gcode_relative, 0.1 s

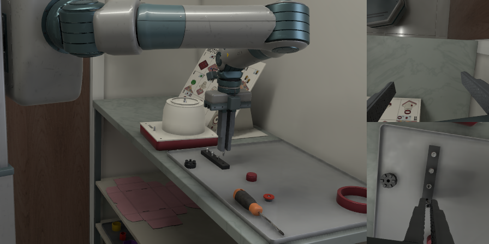R 525 -217 68, 1 0 -100, 98 -20 0, 10. L 595 446 267, 0 0 -100, 0 100 0, 128. Base. Camera -430 -1273 554, 58 76 -28, 81 -59 5

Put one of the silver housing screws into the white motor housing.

T1 G91 G1 X10.5 Y17.9 Z3.0 A0.0 B-0.1 C0.5 S7.8
